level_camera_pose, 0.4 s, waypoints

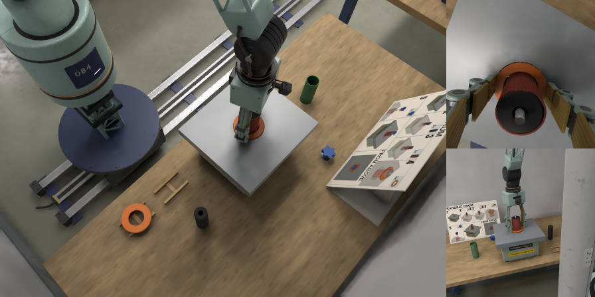R 77 920 504, 0 100 0, -42 0 -91, 87. Camera 1113, 0 91 42, 100 0 0
R519730376500600500458500409087

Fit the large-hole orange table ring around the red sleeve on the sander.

R519730376500600500458500409105
